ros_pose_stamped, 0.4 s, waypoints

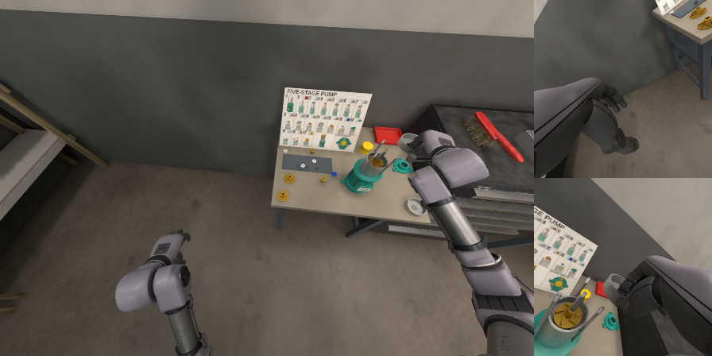R 535 -560 1084, 32 -20 -92, 79 -48 38, 0, tips 15 42 123, 21 55 125, 5 54 125, -12 43 56, -28 40 51. L 346 262 915, -1 6 -100, -100 2 1, 59, tips 15 -10 125, 24 -84 126, 5 -84 125, -14 -85 122, -36 -84 109. Base. Camera 225 -9 1574, 48 -7 -87, -14 -99 0
right_pose: {position: {x: 0.5350, y: -0.5600, z: 1.0840}, orientation: {x: 0.856, y: 0.478, z: 0.094, w: 0.171}}
right_gripper: {position: 0.0000}
right_thumb: {thumb_x: 0.0149, thumb_y: 0.0416, thumb_z: 0.1230}
right_index: {index_x: 0.0211, index_y: 0.0545, index_z: 0.1252}
right_middle: {middle_x: 0.0050, middle_y: 0.0538, middle_z: 0.1252}
right_ring: {ring_x: -0.0118, ring_y: 0.0430, ring_z: 0.0557}
right_little: {little_x: -0.0277, little_y: 0.0400, little_z: 0.0506}
left_pose: {position: {x: 0.3461, y: 0.2624, z: 0.9147}, orientation: {x: -0.700, y: 0.714, z: 0.025, w: 0.015}}
left_gripper: {position: 0.0595}
left_thumb: {thumb_x: 0.0152, thumb_y: -0.0097, thumb_z: 0.1247}
left_index: {index_x: 0.0239, index_y: -0.0842, index_z: 0.1258}
left_middle: {middle_x: 0.0050, middle_y: -0.0841, middle_z: 0.1251}
left_ring: {ring_x: -0.0142, ring_y: -0.0849, ring_z: 0.1216}
left_little: {little_x: -0.0359, little_y: -0.0843, little_z: 0.1094}
base: {forward: 0.0000, left: 0.0000, turn_left: 0.000}

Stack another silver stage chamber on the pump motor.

right_pose: {position: {x: 0.5428, y: -0.5070, z: 1.0785}, orientation: {x: 0.813, y: 0.542, z: 0.117, w: 0.176}}
right_thumb: {thumb_x: 0.0206, thumb_y: 0.0757, thumb_z: 0.1037}
right_index: {index_x: 0.0191, index_y: 0.0333, index_z: 0.1148}
right_middle: {middle_x: 0.0050, middle_y: 0.0349, middle_z: 0.1132}
right_ring: {ring_x: -0.0116, ring_y: 0.0424, ring_z: 0.0559}
right_little: {little_x: -0.0273, little_y: 0.0393, little_z: 0.0511}
left_pose: {position: {x: 0.3462, y: 0.2620, z: 0.9146}, orientation: {x: -0.700, y: 0.714, z: 0.025, w: 0.015}}
left_gripper: {position: 0.0598}
left_thumb: {thumb_x: 0.0153, thumb_y: -0.0094, thumb_z: 0.1247}
left_index: {index_x: 0.0236, index_y: -0.0844, index_z: 0.1258}
left_middle: {middle_x: 0.0050, middle_y: -0.0842, middle_z: 0.1251}
left_ring: {ring_x: -0.0144, ring_y: -0.0846, ring_z: 0.1216}
left_little: {little_x: -0.0355, little_y: -0.0844, little_z: 0.1094}
